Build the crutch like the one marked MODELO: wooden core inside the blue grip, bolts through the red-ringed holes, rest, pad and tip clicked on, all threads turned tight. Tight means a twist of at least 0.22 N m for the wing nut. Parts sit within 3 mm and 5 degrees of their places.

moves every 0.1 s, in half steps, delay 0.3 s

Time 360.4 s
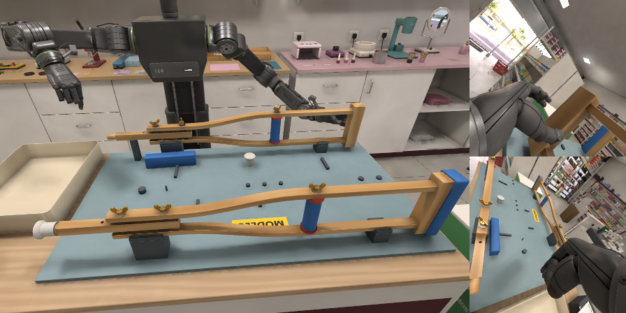C534 R388571424501600500576500435000t518538568i515541605m505537563r492534556l481532551e317536490 L606610476508494401401513491052t512493605i520428606m505428605r492466555l482467550e535594571

R607580511523476500500
R613584511525476501500i500499500e578510409
R615586512525476501500i500501500
R614586514525476501500
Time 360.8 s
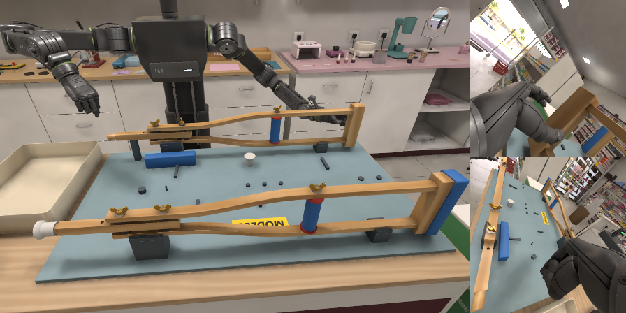C534 R399580425500600509581506442000t518537568i515539604m505537563r491534555l482532550e322536481 L606610476509494401401513491052t512493605i520428606m505428605r492466555l482467550e535594571

R614588514524474498500
R614588514524474498500
R615588512524474498500i500501501e619560437
R615586512526476499500e628564447
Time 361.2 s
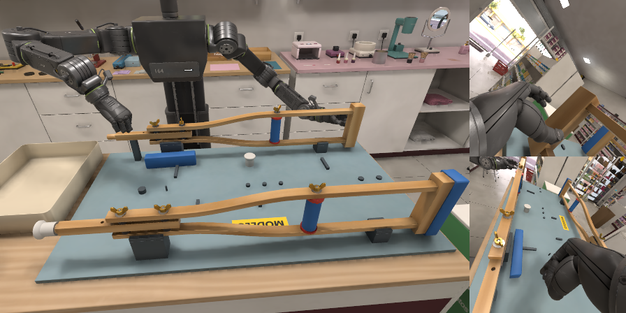C534 R419594427497597525589514456000t518537568i515539604m505537563r491534555l482532550e337539465 L606610476509494401401513491052t512493605i520428606m505428605r492466555l482467550e535594571

R615586512525476501500e637568458
R612586513523476500500i500501500e643574471
R606582513522476499500e643574486
R591570512518480498500
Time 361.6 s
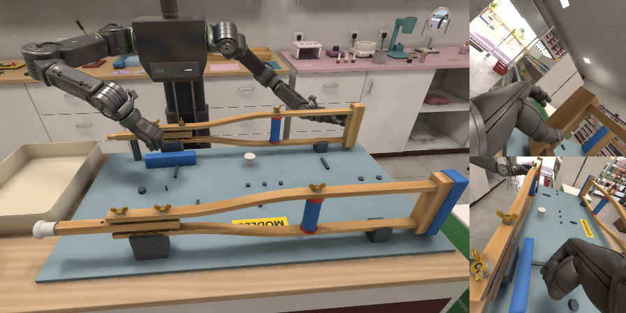C534 R438609429492592538594519473000t518537568i515539604m505537563r491534555l482532550e356549453 L606610476509494401401513491052t512493605i520428606m505428605r492466555l482467550e535594571

R571554509515484499500
R547536506509490499500
R524518504
hold
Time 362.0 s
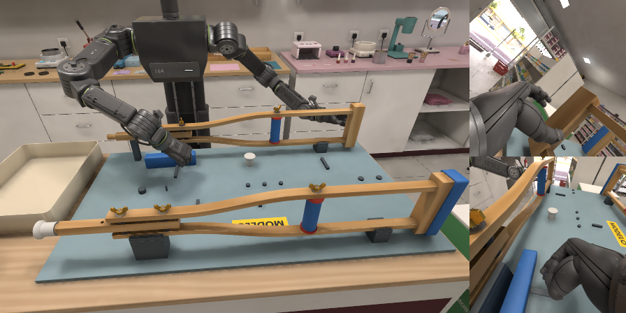C534 R457623431486586550597522490000t518537568i515540604m505537563r491534555l482532550e380561449 L606610476509494401401513491052t512493605i520428606m505428605r492466555l482467550e535594571

hold
hold
hold
hold
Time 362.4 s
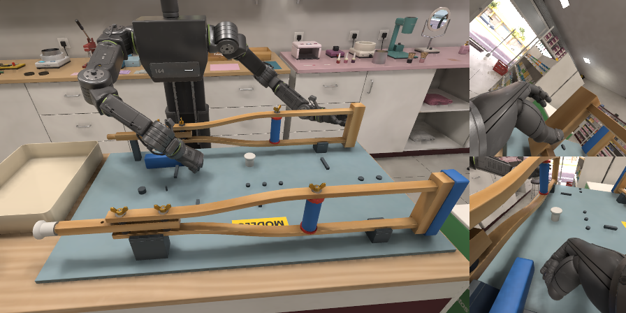C534 R463628432484583553597522495000t518537568i515540604m505537563r491534555l482532550e390566451 L606610476509494401401513491052t512493605i520428606m505428605r492466555l482467550e535594571

hold
R496498501
R493498502
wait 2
R497500501
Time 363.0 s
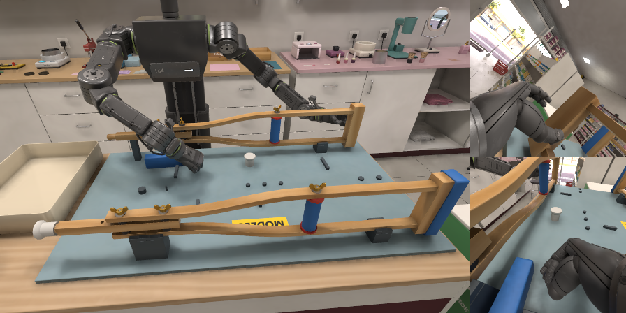C534 R463628432484584552597522495000t518537568i515540604m505537563r491534555l482532550e390566451 L606610476508494401401513491052t512493605i520428606m505428605r492466555l482467550e535594571

hold
hold
R498502510
R498504516
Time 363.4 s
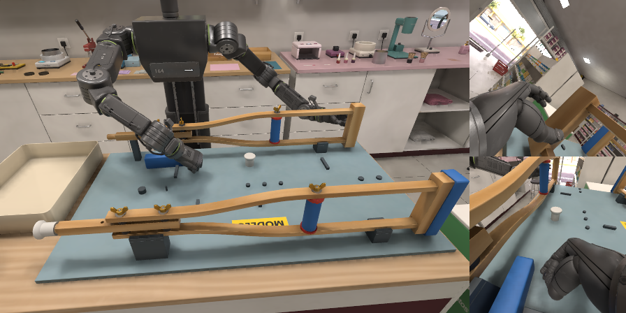C534 R462628432484584552597522495000t518537568i515540604m505537563r491534555l482532550e390566451 L606610476508494401401513491052t512493605i520428606m505428605r492466555l482467550e535594571

R496506522
R496504522
R492502521
R491500518
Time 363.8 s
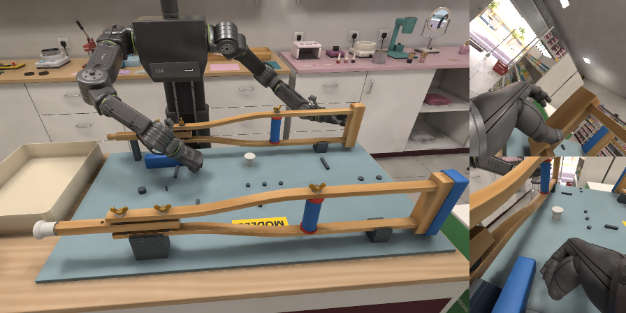C534 R463629433484584552597522495000t518537568i515540604m505537563r491534555l482532550e389566451 L606610476508494401401513491052t512493605i520428606m505428605r492466555l482467550e535594571

R488500515
R488500515
R488498515i499503501
R488498515
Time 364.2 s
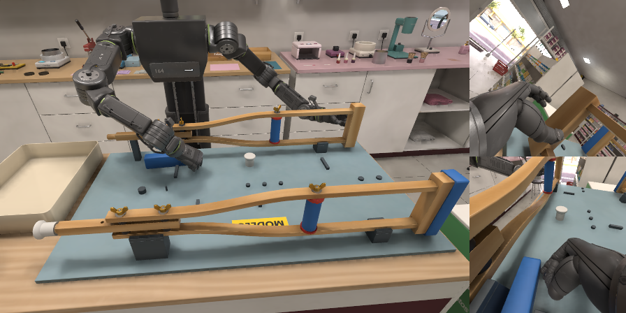C534 R462629436484584552597522495000t518537568i515540604m505537563r491534555l482532550e386566451 L606610476508494401401513491052t512493605i520428606m505428605r492466555l482467550e535594571

R491498514
R493500512i500502501
R494500511
hold
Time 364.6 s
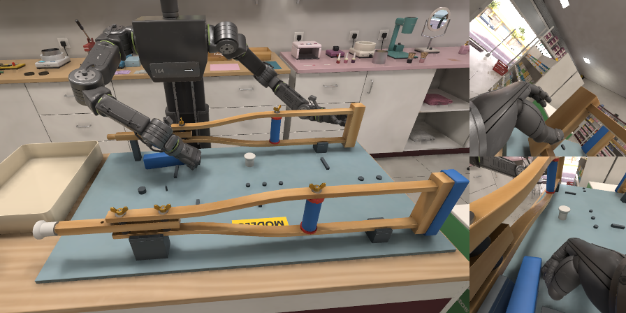C534 R460629438484584552597522495000t518537568i514543605m505537563r491534555l482532550e383566451 L606610476508494401401513491052t512493605i520428606m505428605r492466555l482467550e535594571

Ri500496499
Ri501495498
Ri501494498
hold
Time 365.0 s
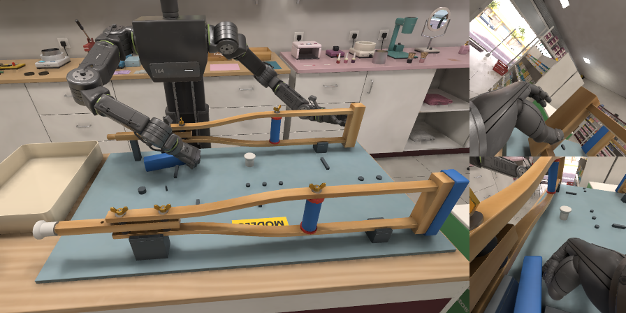C534 R460629439484584552597522494000t518537568i514545606m505537563r491534555l482532550e382566451 L606610476508494401401513491052t512493605i520428606m505428605r492466555l482467550e535594571

R497498503i500498500
R496498505i500497499
R495498507i501495498
R495500509i501495498
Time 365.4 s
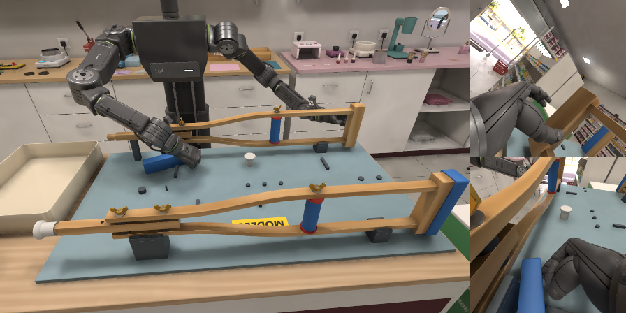C534 R460629440484584552597522495000t518537568i514542605m505537563r491534555l482532550e382566451 L606610476508494401401513491052t512493605i520428606m505428605r492466555l482467550e535594571

Ri501497499
hold
R495498502i500497499e505494498
R499496496
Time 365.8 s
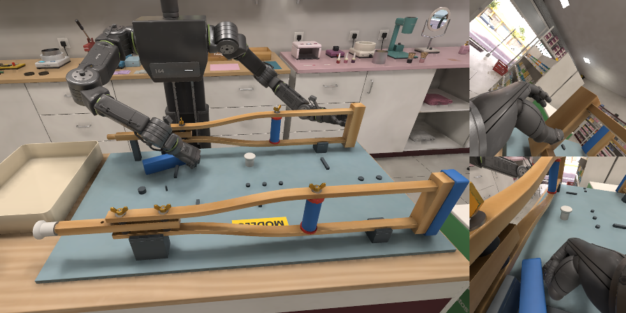C534 R460629440484584552597522494000t518537568i514540604m505537563r491534555l482532550e381566451 L606610476508494401401513491052t512493605i520428606m505428605r492466555l482467550e535594571

R502490488
R505484481
R508474473
R509462469i500501500
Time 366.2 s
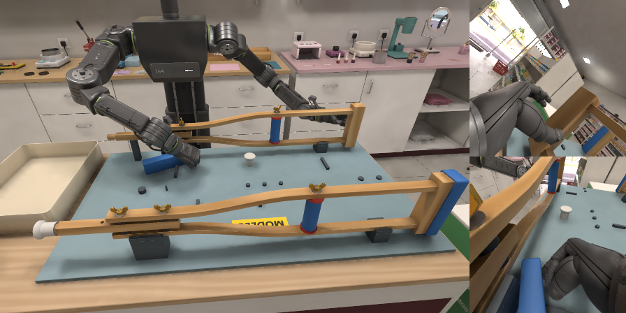C534 R460629439484584552597522495000t518537568i515539604m505537563r491534555l482532550e382565450 L606610476508494401401513491052t512493605i520428606m505428605r492466555l482467550e535594572

R511454470
R508456473
R507466481i499504501
Ri499503501
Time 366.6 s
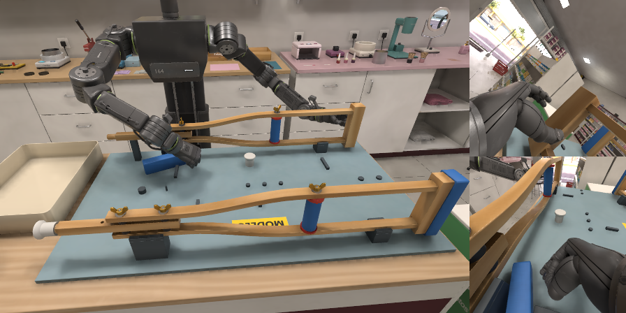C534 R461625435484584553597522495000t518537568i515538604m505537563r491534555l482532550e385564450 L606610476508494401401513491052t512493605i520428606m505428605r492466555l482467550e535594571

hold
hold
hold
Rt500500501i500504501
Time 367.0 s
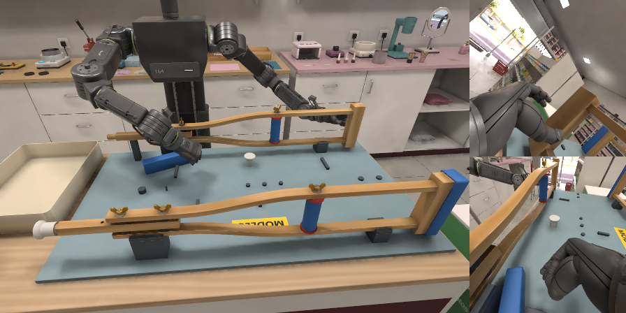C534 R462619431484584552597522495000t518537568i515539604m505537563r491534555l482532550e388561449 L606610476508494401401513491052t512493605i520428606m505428605r492466555l482467550e535594571

Rt499499514i499514504m500501510r500499504l500500501
Rt497485532i500532504m499508527r500501522l500498512
Rt496461534i502539501m498532539r498524543l499509532
Rt496457522i503534498m499550531r497548541l495536539
Ri503520497m499544515r498549523l495555522
Rt499484498i502513497r500535504l496546503
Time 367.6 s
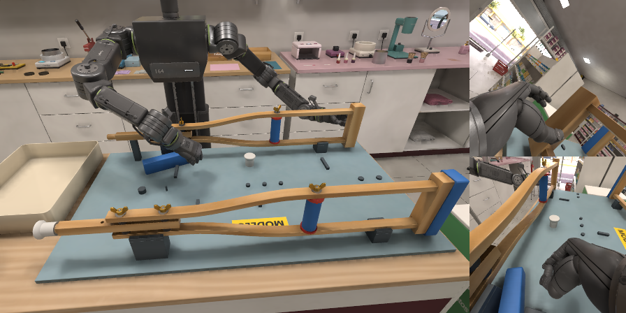C534 R463619431484584552597522495006t516531591i514560608m504539582r492532570l482530558e388561449 L606610476508494401401513491052t512493605i520428606m505428605r492466555l482467550e535594571

R497498501m500509499
Rr501507499
Rl500503499
hold
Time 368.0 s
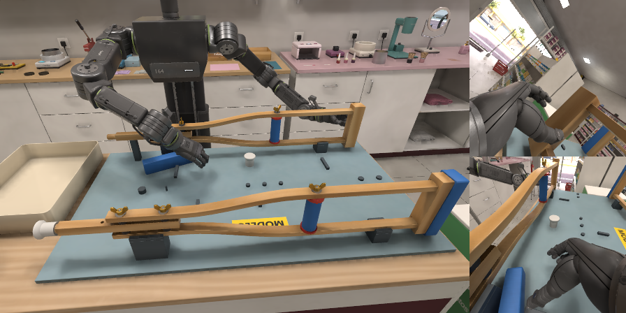C534 R462619431484584552597522495081t513492604i517587605m503588606r489585603l476584588e388561449 L606610476508494401401513491052t512493605i520428606m505428605r492466555l482467550e535594571

Rr500501500
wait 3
R489498502499508497500t500505501i500497501m500498500r500498500l500498501
R478496501499516497500t500512501i500491501m500492500r500492500l500494503
R464494500496528494500t500515501i500487501m500488500r500488500l500490505e433486497
R454492498496536494500t500507501i500488500m500488500r500489500l500495502
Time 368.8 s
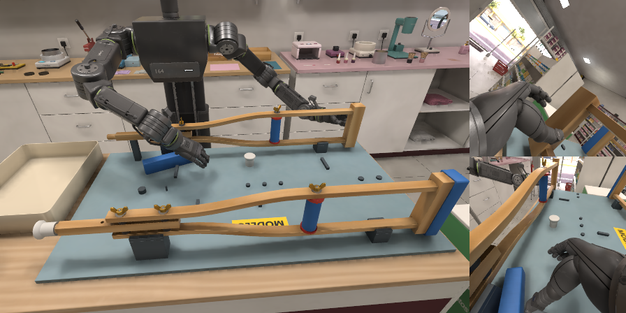C534 R462619431484584552597522495081t513490603i518589604m503590605r490590602l476586587e388561449 L606610476508494401401513491052t512493605i520428606m505428605r492466555l482467550e535594571

R447492500495542492500t500506500i500497499m500494500r500490500l500495502
R444492501495544492500t500503500i500497500m500495500r500496500
R442490500493546491500t500507500i500498500m500499500r500497500
R442492500495546492500t501522498i500488500m500494500
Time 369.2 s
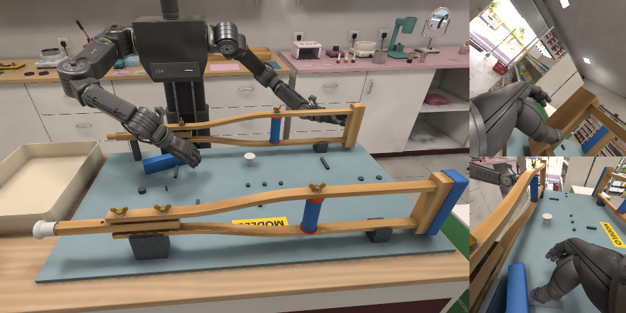C534 R457619431495585552596519478061t513503605i518575606m503577605r490578602l477577591e378559449 L606610476508494401401513491052t512493605i520428606m505428605r492466555l482467550e535594571

R442492500495546492500t500504500i500498500m500499500
R442492500495546492500t500494500i500502500m500499500
R442492500493548491500e428462529
R442492500493548491500e434454529
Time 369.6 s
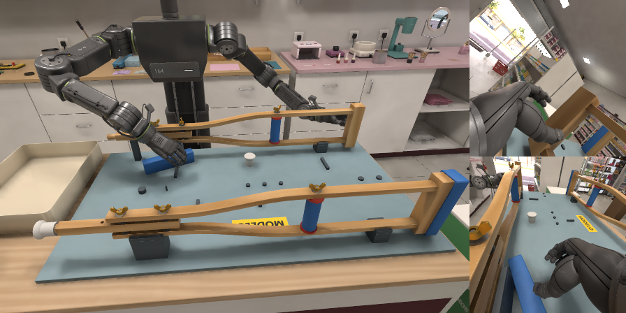C534 R448618430513587548587513453041t513517604i518568605m503573605r490574602l477575592e361556452 L606610476508494401401513491052t512493605i520428606m505428605r492466555l482467550e535594571

R444492503493546491500
R445492504495546490500
R449490505495542490500
R452492504496540492500
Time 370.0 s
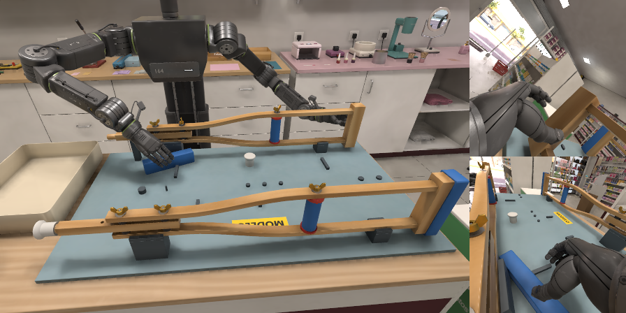C534 R439617430529588538571507430054t513507605i518572605m503573605r490573602l477574592e348550457 L606610476508494401401513491052t512493605i520428606m505428605r492466555l482467550e535594571

R461494503496532494500
R470496500498526495500
R483498500497516497500
R491498501
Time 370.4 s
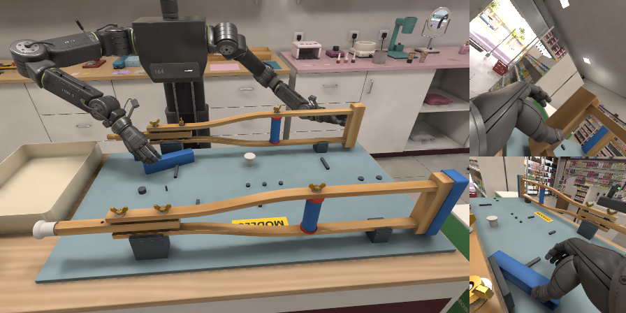C534 R431615430542587526552501414054t513506605i518572605m503573605r490573602l477574592e338548464 L606610476508494401401513491052t512493605i520428606m505428605r492466555l482467550e535595571

hold
hold
hold
R499520502
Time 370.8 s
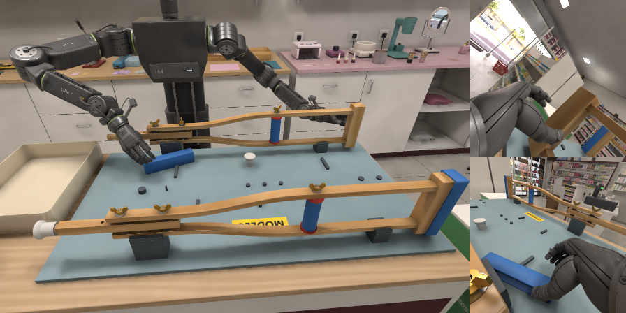C534 R429615430545587521543499410054t513506604i518572605m503573605r490573602l477574592e333552468 L606610476508494401401513491052t512493605i520428606m505428605r492466555l482467550e535595571

R501538503502498501500
R503548503
R502542501
R499534502
R499526502
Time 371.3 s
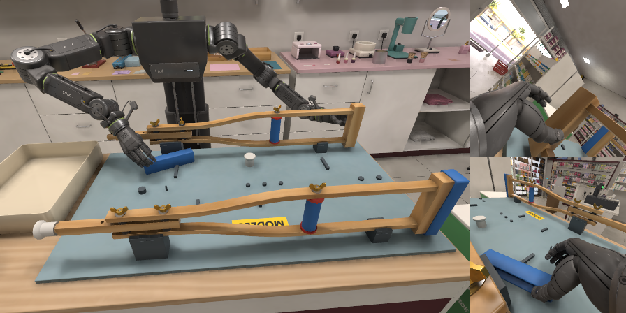C534 R429619430545587522544500410054t513506604i518572605m503573605r490573602l477574592e333554468 L606610476508494401401513491052t512493605i520428606m505428605r492466555l482467550e535595571

R499518504
hold
hold
Rt500503500i500498500m500497500r500498500l500498500
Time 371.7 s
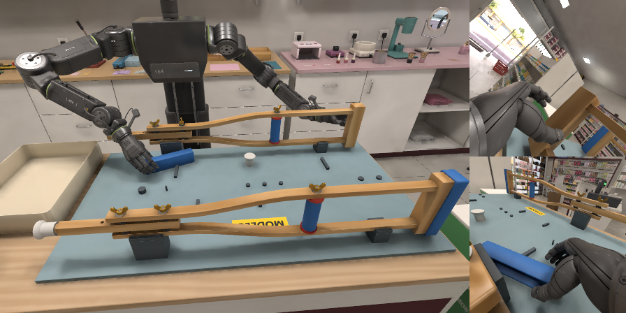C534 R429625430545587522544500410054t513506604i518572605m503573605r490573602l477574592e335558468 L606610476508494401401513491052t512493605i520428606m505428605r492466555l482467550e535595571

Rt500505500i500495500m500495500r500496500l500496500
Rt500505500m500495500r500496500
Rt500505500i500495500m500495500r500495500l500497500
Rt500504500i500495500m500495500r500495500l500496500
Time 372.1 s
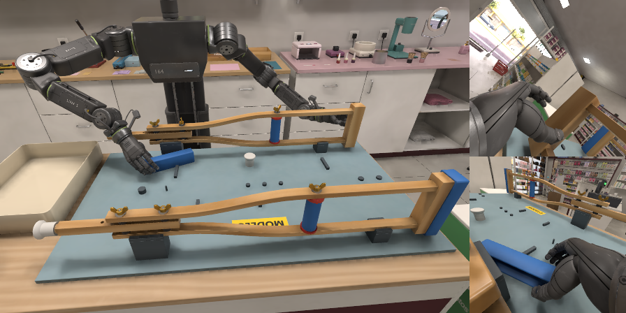C534 R429625430545587522544500410052t513507605i518571605m503572605r490572602l477573592e335559468 L606610476508494401401513491052t512493605i520428606m505428605r492466555l482467550e535595571

Rt500504500i500495500m500495500r500495500
Rt500504500i500495500m500495500r500495500l500497500
Rt500504500i500495500m500495500r500495500l500496500
Rt500504500i500495500m500495500r499494500
